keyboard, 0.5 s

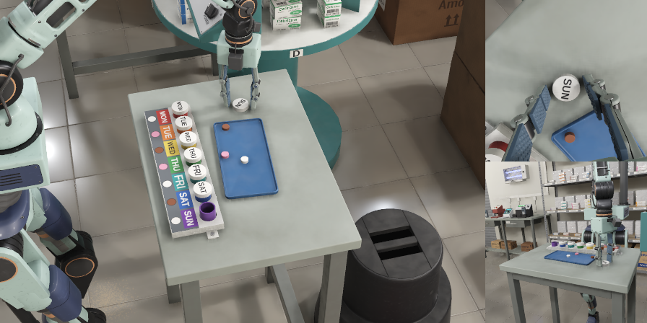R -24 1304 1524, 0 100 -1, 98 0 -20, 53. Camera 1329, -1 71 71, 100 1 0

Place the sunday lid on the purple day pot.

> x22
